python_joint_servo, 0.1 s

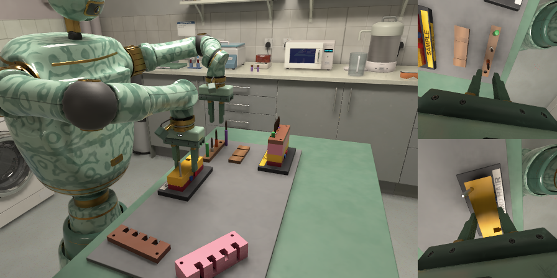R joints 101 13 -101 104 -119 95 -29, 413 -2 66, 0 0 -100, -100 0 0, 45. L joints 111 57 -102 122 127 -103 6, 416 241 129, 0 0 -100, -100 0 0, 24. Torso joints 304. Base. Camera 781 -664 468, -37 84 -39, 92 39 -3
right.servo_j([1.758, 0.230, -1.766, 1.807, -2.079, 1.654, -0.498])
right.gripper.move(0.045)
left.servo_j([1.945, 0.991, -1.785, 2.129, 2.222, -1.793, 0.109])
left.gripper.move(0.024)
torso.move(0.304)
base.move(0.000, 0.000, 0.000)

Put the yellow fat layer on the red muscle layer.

right.servo_j([1.756, 0.228, -1.766, 1.805, -2.080, 1.653, -0.497])
right.gripper.move(0.061)
